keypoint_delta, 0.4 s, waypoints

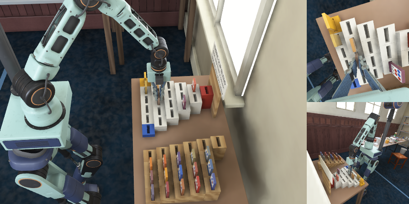R 28 1075 912, 2 100 0, 100 -2 6, 8. Base. Camera 1153, 0 78 63, 100 0 0

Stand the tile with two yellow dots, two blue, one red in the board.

R501499500479500500515501502 B500500500
